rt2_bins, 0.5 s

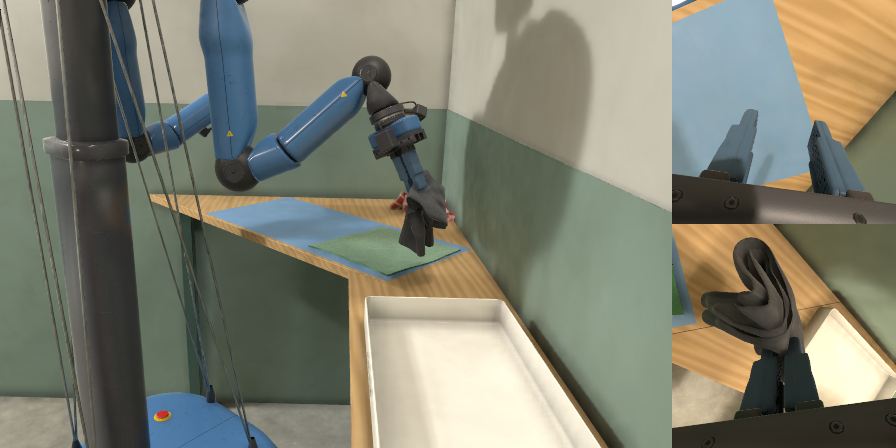R 256 -535 1018, 7 -47 -88, 1 -88 47, 9. L 431 199 922, 15 0 -99, 56 82 8, 47. Base. Camera -634 -1099 1241, 73 62 -28, 65 -76 2

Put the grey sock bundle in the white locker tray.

0 57 77 124 124 133 68 238 128 128 128 128 128 128 127 128 128 128
